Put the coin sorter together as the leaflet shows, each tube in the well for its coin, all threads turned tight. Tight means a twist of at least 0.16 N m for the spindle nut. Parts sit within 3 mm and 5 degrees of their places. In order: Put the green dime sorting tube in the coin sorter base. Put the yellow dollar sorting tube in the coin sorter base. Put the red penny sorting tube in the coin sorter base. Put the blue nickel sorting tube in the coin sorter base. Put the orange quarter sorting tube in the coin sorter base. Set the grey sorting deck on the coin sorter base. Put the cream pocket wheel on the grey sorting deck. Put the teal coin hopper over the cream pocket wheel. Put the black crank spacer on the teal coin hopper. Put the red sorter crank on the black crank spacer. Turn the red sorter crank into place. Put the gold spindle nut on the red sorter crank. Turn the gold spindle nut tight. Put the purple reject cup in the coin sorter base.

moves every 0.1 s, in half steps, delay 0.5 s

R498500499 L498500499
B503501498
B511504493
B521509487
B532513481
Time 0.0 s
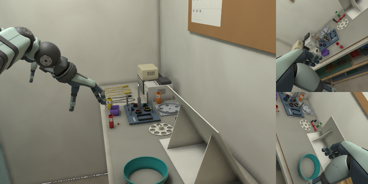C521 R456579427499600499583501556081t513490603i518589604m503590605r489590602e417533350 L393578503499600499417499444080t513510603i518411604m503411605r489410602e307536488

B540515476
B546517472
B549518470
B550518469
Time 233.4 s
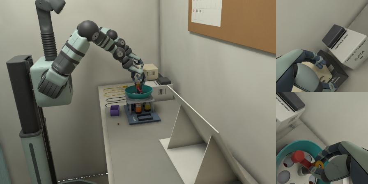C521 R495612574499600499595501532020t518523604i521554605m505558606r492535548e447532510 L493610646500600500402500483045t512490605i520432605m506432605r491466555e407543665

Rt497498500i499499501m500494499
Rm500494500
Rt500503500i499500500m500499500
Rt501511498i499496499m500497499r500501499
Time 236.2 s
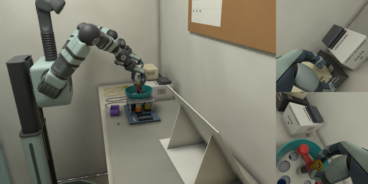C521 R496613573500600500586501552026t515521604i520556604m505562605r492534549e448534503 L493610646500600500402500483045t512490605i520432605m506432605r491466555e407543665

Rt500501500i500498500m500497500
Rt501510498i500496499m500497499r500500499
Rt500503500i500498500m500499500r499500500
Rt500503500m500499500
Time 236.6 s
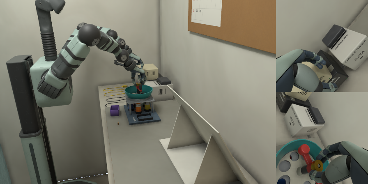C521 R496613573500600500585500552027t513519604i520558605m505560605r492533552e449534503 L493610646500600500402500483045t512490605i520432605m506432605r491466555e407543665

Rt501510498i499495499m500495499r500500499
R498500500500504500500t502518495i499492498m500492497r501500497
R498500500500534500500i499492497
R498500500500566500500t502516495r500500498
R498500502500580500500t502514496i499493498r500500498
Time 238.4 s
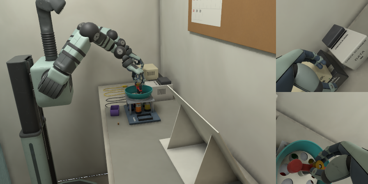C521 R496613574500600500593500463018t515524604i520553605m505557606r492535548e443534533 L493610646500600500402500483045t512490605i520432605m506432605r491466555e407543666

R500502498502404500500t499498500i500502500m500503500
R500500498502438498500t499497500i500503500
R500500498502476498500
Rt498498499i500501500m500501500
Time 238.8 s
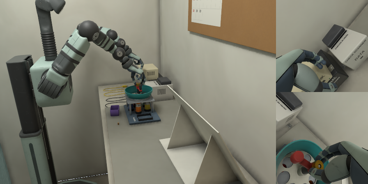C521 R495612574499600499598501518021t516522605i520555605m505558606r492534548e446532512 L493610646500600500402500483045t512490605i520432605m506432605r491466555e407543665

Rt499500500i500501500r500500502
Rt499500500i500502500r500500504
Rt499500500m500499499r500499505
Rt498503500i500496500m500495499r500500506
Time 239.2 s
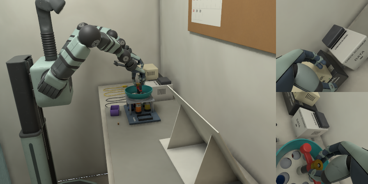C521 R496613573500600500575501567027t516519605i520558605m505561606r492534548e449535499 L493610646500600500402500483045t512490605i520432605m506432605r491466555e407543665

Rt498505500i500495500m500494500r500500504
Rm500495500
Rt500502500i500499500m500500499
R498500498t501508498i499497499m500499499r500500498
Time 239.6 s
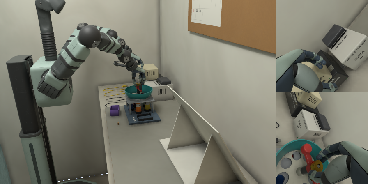C521 R496613574500600500574500567029t514519604i520559605m505561606r492534551e449535499 L493610646500600500402500483045t512490605i520432605m506432605r491466555e407543665

Rt501516496i499494498m500495498
R498500500500522500500t501518494i499492497m500493497r500500497e499496516
R498500500500562500500t501520494i499490497m500492497
R498500502500588500500t502518494r500500498
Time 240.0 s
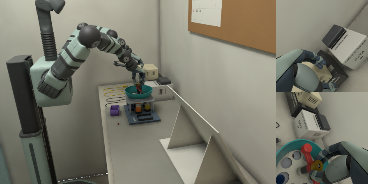C521 R496613574499600500574500567022t513521605i520555605m505556605r492534556e449535499 L493610646500600500402500483045t512490605i520432605m506432605r491466555e407543665

R500500502498598500500t505518495r500500498
R500500500500600500500t509516495i498493498r500500498
R498500498500600498500t510515496i498495499r500500498
R498500498500578498500t510513497i499497499m499493498r500500498
R497500493500540500500t507511497m499493498r500501498
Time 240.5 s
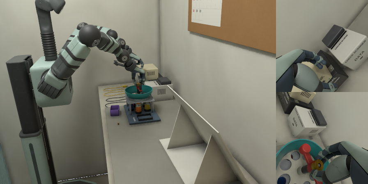C521 R495613574499600500594501534018t507524604i521553605m506556604r492534552e447532509 L493610646500600500402500483045t512490605i520432605m506432605r491466555e407543665

Rt502507498i499499500m499493498r500501498
Rt499504499i499500500
Rr500501499
R495500491498480500500t499502500m499496499
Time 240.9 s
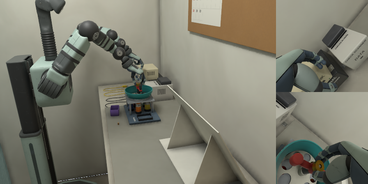C521 R496613575500600500595500468015t514526604i520550604m506557605r492534550e443534532 L493611646500600500402500483045t512490605i520432605m506432605r491466555e407543665

R496500489498444500500t500501500i500499500m500499500r500500501e514486431
R496498487500416502500t501500500i501500500m500501500r500499501
R498500487500406502500t499499500i500501500
R500502490500406500500m500502500
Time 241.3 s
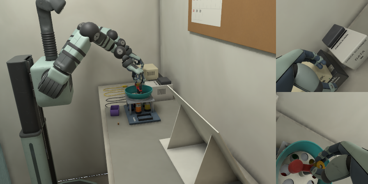C521 R496613575500600500593500463015t516526604i520551605m506558605r492535548e443534534 L493611646500600500402500483045t512490605i520432605m506432605r491466555e407543666

R499502494502406500500t497500499i499500499
R501502494502426500500t497498499i500502499m500504500
R501500496502462498500m500502500
Rt497499499
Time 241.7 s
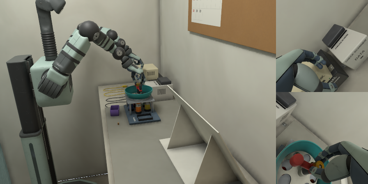C521 R495612574499600499600501506018t519525604i521553605m506558606r492535548e446531516 L493610646500600500402500483045t512490605i520432605m506432605r491466555e407543665

hold
Rt499501500
Ri500499500
Rt497497501i500501501m500497500r500499507
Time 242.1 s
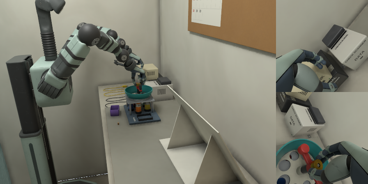C521 R496613573499600500581501559025t517521604i520556605m506561606r492534548e449534501 L493610646500600500402500483045t512490605i520432605m506432605r491466555e407543665

Rt498497501i500498501m500494500
hold
Rt500504500i499499500m500498499
Rt501513498i499495499m499496498r500501499
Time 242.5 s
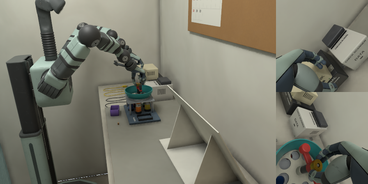C521 R496613573500600500579500561026t515520604i520556604m506561606r492534548e449535500 L493610646500600500402500483045t512490605i520432605m506432605r491466555e407543665

Rt501520495i499492498m499493497r500500497
Rt501519494i499491497m500493497
Rt502519494i499489496m500492497r500500498
R498500500500506500500r500500498
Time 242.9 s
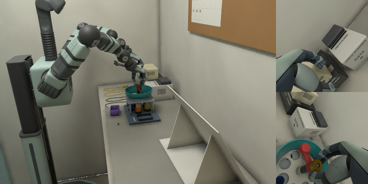C521 R496612573500600500579500561026t513517605i520556605m506556606r492533555e449535500 L493610646500600500402500483045t512490605i520432605m506432605r491466555e407543666

R498500500500538500500r500500498
R496500501500572500500t502517495i498491498m500494498r500500498
R495500503500588500500t503516495r500500498e483488597
R497500504500592500500t506513496i498493498m500495498r500501498
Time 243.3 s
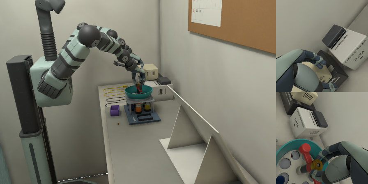C521 R496613573500600500579500561018t512523604i520555605m505554604r492534553e449535500 L493610646500600500402500483045t512490605i520432605m506432605r491466555e407543666

R498502502500594500500t510512497i498494498r500501498
R498502502500588500500t511511498i498496499m499495499
R496500499500554500500t511510498m499493498r500501499
R497502495500520500500t506509498i499498499m499491497r500501499
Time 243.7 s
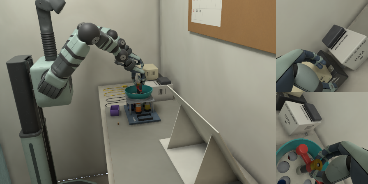C521 R496613573500600500596500529018t508524604i521554605m505554604r492534550e446532513 L493610646500600500402500483045t512490605i520432605m506432605r491466555e407543665

R495502491t500505498m500493497
Rt497504499m500492498r500501499
R495502493500492500500t498503499m500493498
R495502491498456502500t500502500i500499500m499498500
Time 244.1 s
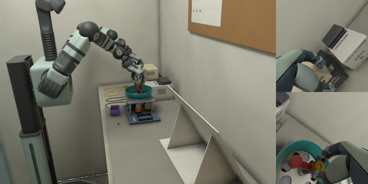C521 R496612575500600500594500465015t516526604i520551605m505557606r492535548e443534533 L493611647500600500402500483045t512490605i520432605m506432605r491466555e407543665

R496502489498416502500t501500500m499500500r500499501
R496502489500396502500i500501500m500501500
R497502491502398500500t498499500m500502500e530508375
R499502496502434498500t497499500m500502500
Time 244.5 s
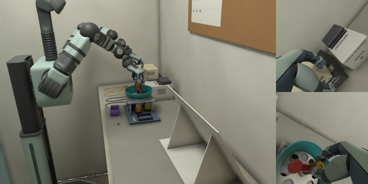C521 R496613575500600500593500463016t517526604i520552604m506557605r492536547e443534533 L493611646500600500402500483045t512490605i520432605m506432605r491466555e407543666

R498502500502474500500t497498500i499501500m500504500
Rt495495500i499505500m500504500r500499502
R498500502500498500500t493494500i500507500m500502500r500499504
R498500498r500499505
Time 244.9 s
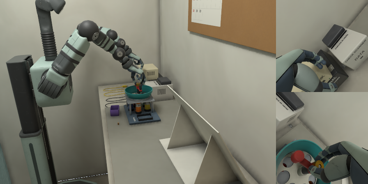C521 R495613574499600499598501522019t520525604i520554605m505557605r492535548e447532511 L493610646500600500402500483045t512490605i520432605m506432605r491466555e407543665

Rt497498500r500499505
Rt499502500i500499500m500498499r500500504
Rt500506501i500495501m500494500
Rt500509500i500491500m500491500
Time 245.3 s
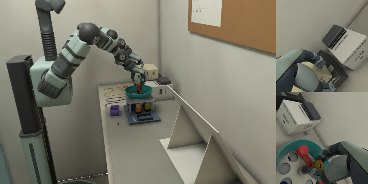C521 R495613574499600500591501541028t515519604i519559605m505562605r492534550e448533507 L493610646500600500402500483045t512490605i520432605m506432605r491466555e407543665

Rt500504500i500495500m500495500
R498500500t500500499i500495500
Rt501507498i500497499m500496498
Rt502521493i499491497m500490496r500500498
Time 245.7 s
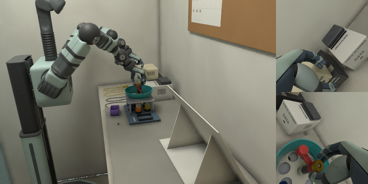C521 R495613574499600500591501541030t512518604i520561605m505560605r492534555e448533507 L493610646500600500402500483045t512490605i520432605m506432605r491466555e407543665

Rt504532487i498486495m499485493
R498500500500502500500t503527490i498489496m499487495r500500498
R498500498500516500500t502523492i498490497m499488495r500500498
R499500496500532500500t503525490i498490496m500487494r500500498
R499500496500538498500t504528488i498488495m500485493r500500498
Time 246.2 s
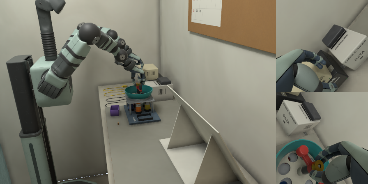C521 R495613574499600500591501541020t513522604i520554605m505555605r492534555e448533507 L493610646500600500402500483045t512490605i520432605m506432605r491466555e407543665

R498500498500540498500t505530487i498487495m500484493r500500498
R500500498500540500500t506531486i497487495r500500498
R500500498500540500500r500500498
R500500498500540500500t509529488r500501498
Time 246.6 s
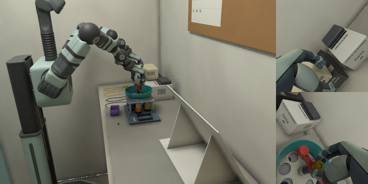C521 R495613574499600500594501534018t512524604i520553605m504555605r492534552e447532511 L493610646500600500402500483045t512490605i520432605m506432605r491466555e407543666

R501500496500540500500t511528488i498489496r500501498
R499500496500540500500t513527489i498491497m499484493
R499500494500536500500t515526490i498492497m499485493r500501499
R499500496500524500500t516524491i498493498r500501499
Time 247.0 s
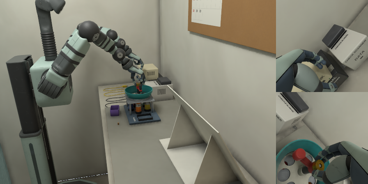C521 R495613574500600500600500505016t508524604i520552604m505555605r492534550e445532521 L493610646500600500402500483045t512490605i520432605m506432605r491466555e407543666

Rm499486494
Rt517523492
Rt517522492i498493497
R499500496500494500500t512517495i498495498m500490496
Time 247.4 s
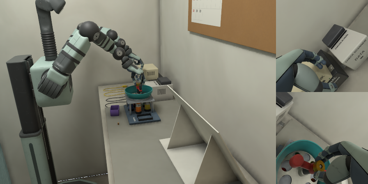C521 R496613574500600500596500474016t504525603i520551604m505556605r492535548e444533530 L493611646500600500402500483045t512490605i520432605m506432605r491466555e407543665

R497500491500460500500t498506499i500498500m501496499
R496500489500424502500t488496500i501501500m501501500
R496500489500406500500t488496500i501502500
R496500487500408500500t488496500m500501500e525510391
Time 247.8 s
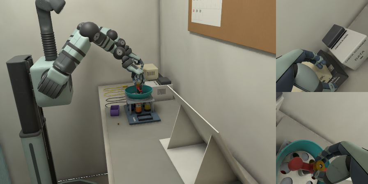C521 R496613574500600500595500470017t507524604i520551605m504556605r492536547e443534531 L493610646500600500402500483045t512490605i520432605m506432605r491466555e407543666

R497500493500442498500t492500499i499500500m500501500
R498502500500478498500t496498499i499501500m500503500
R496500501500494500500t500494500i499505500m500507500r500499502
R496500501t504495501i499507500m500505500r500498505
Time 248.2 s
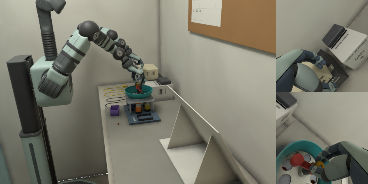C521 R496613574499600500600501507018t516524604i520552605m505557606r492536547e446531516 L493610646500600500402500483045t512490605i520432605m506432605r491466555e407543666

Rt505497501m500502500r500498506
Rt505499501i500502500r500499505
Rt504504500i500498500m501498500r500500504
Rt502507500i500494500m501494500
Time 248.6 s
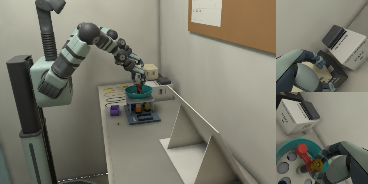C521 R496613573500600500591500541026t506520604i520557605m505560606r492536547e448533507 L493610646500600500402500483045t512490605i520432605m506432605r491466555e407543665

Ri500491500m500491500
Rt500505500i500495500m500494500
Rt500499500i500495500m500494500
Rt501512496i499494498m500494497r500500499
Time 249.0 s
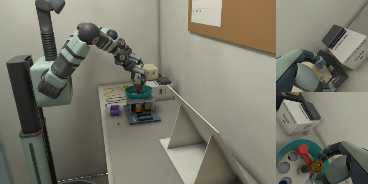C521 R496613573500600500591500541033t511517605i520562605m505562606r492534554e448533507 L493610646500600500402500483045t512490605i520432605m506432605r491466555e407543665

Rt503526491i499488496m499489495r500500497
Rt504535484i498484494m499485492
R496498499500504500500
R498498500500516500500i497483494m499483492r500500498
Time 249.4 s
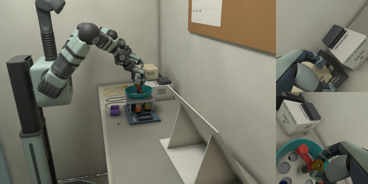C521 R496613573500600500591500541020t512521605i520555606m506554606r492534555e448533507 L493610646500600500402500483045t512490605i520432605m506432605r491466555e407543665

R500498500500530500500t506532485r500500498
R500498500500538500500t506531486i497484494m500483492r500500498
R500500498500540500500t508529488i497486495m501485493r500500498
R498500498500540500500t509527490i497488496m500486494r500500498
R498498500500540500500t510524491i497489496m498487495r500501498
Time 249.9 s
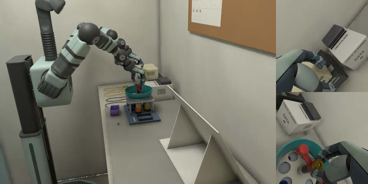C521 R495613573499600500593501537017t511524604i521554605m505555605r492534552e447533508 L493610646500600500402500483045t512490605i520432605m506432605r491466555e407543665

R498500500500540500500t511522493i497490497m498488495r500501498
R498500500500540500500t511520493i498491497
R498500498500540500500i498492497m499488495r500501499
R499500496500536500500
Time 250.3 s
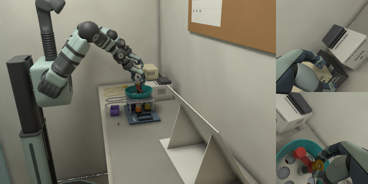C521 R496613573499600500600501509017t507524604i521553605m506555605r492534549e446532518 L493610646500600500402500483045t512490605i520432605m506432605r491466555e407543665

R499500496500524500500t511522492i498492497m500487494
Rt506523491i498491497m500485493
Rt505526489i498491496m499483492
Rt499522491i498490496m498482492
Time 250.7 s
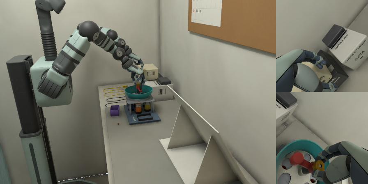C521 R496613574499600500599501483017t509524604i520552605m505556606r492535548e444533528 L493610646500600500402500483045t512490605i520432605m506432605r491466555e407543665

R495498491500492500500t498516494i499493497m499486494
R496498489498460500500t499505499i500498500m501495499
R496498489498424500500t500499500i500501500m502500500e518488408
R496500489500404500500t499499500i500501500m501501500
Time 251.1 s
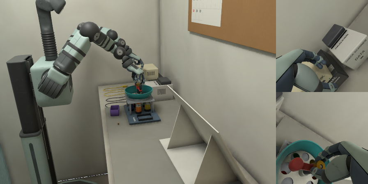C521 R496613575499600500595501469011t519529603i519550604m506556605r492536547e443534531 L493611646500600500402500483045t512490605i520432605m506432605r491466555e407543666

R498500489500406500500t497499500m501502500
R497500491500440498500t496498501i500500499
Rt494496500i499501499m500504500
R499500496500494500500t492492501i499506500m500506500r500499502
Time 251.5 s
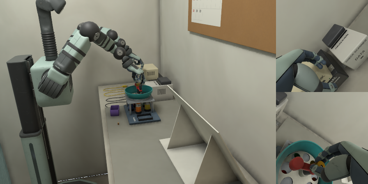C521 R496613574500600499600500497012t522529603i520551605m505556606r492536547e445532522 L493611646500600500402500483045t512490605i520432605m506432605r491466555e407543666

Rt490490500i499507500m499504499r500499504
Rt489491500i500507500r500499504
Rt495496500i500503500m499500500r500499505
Rt499500501r500499504
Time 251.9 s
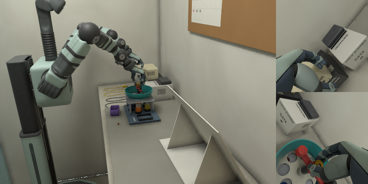C521 R496613574500600500592500540017t524526604i520555605m506558606r492536547e448533507 L493610646500600500402500483045t512490605i520432605m506432605r491466555e407543666

Rr500499503
R496500499r500500502
R496500499
hold
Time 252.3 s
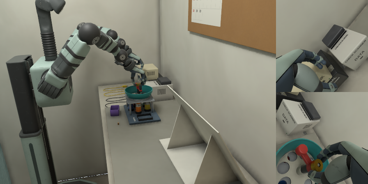C521 R496613573500600500591500541034t512516604i519562605m505562605r492535551e448533506 L493610646500600500402500483045t512490605i520432605m506432605r491466555e407543665

hold
R498500500t500504500i501498501m500496500
Rt500508500i501494501m500493500
Rt500506500i500491500m500493500
Rt500505500i500494500m500495500
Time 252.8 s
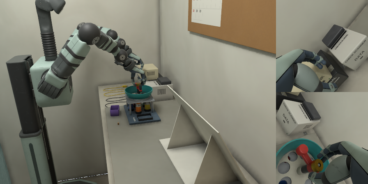C521 R495613573500600500591500541032t512517605i519562605m505562605r492534555e448533507 L493610646500600500402500483045t512490605i520432605m506432605r491466555e407543665

Rt500500499i500494500m500499500
Rt501513496i499494498m500494497r500500499
Rt503526490i498488495m500488494r500500497
Rt503527490
R498500500500510500500t503525491
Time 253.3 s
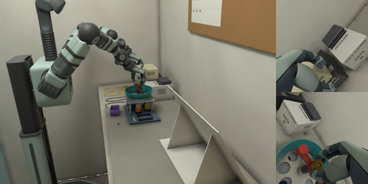C521 R495613573500600500591500541021t512521605i520555606m505556606r492534555e448533507 L493610646500600500402500483045t512490605i520432605m506432605r491466555e407543665

R498500500500524500500m499489496r500500498
R498500500500536500500t504526490i498489496m499488495r500500498
R498500498500540500500t506529488i497487496m499486494r500500498
R498500498500540500500t508531486i497486495m499484493r500500498
R498500498500538500500t510533485i497485495m499483492r500500498
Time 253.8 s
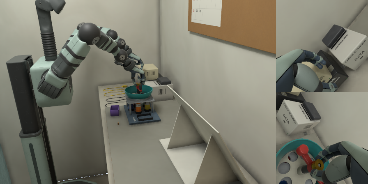C521 R495613573499600500593501537018t511524604i520554605m506555605r492534553e448533508 L493610646500600500402500483045t512490605i520432605m506432605r491466555e407543665

R498498498500540498500t511531486m500484493r500500498
R498500498500540498500i498486495r500501498
R498500498500540500500t511529487i498487495m500485493
R498500498500540500500t511528488i498488495
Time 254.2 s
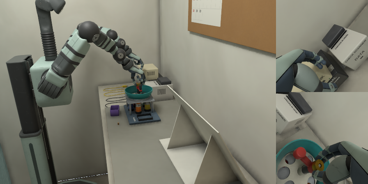C521 R495613574499600500600501509017t508524604i520553605m504555605r492534550e446532517 L493610646500600500402500483045t512490605i520432605m506432605r491466555e407543665

R498500498500530500500t512526489i497490496m499485493r500501499
R499500496500514500500t514525490
Rt515524491i497491497
R497500495500502500500t516524491
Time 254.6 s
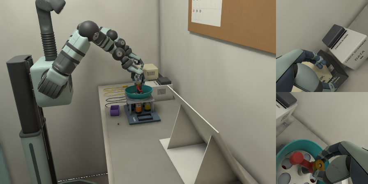C521 R495613574500600500599500483016t507525604i521552605m506556605r492535548e444532526 L493610646500600500402500483045t512490605i520432605m506432605r491466555e407543665

Ri497491497
hold
Rt508513497i498495499m499492498
Rt499500500i501500500m500499500
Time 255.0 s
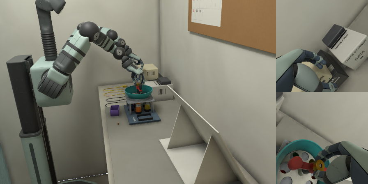C521 R495613574500600500596500470016t506525603i521552605m506556605r492536547e443533531 L493610646500600500402500483045t512490605i520432605m506432605r491466555e407543665

Rm500501500
Rt500500499i500501500
Rt501500500m500501500
R498500498t501499500i499501500
Rt501495500i499505499m500505499
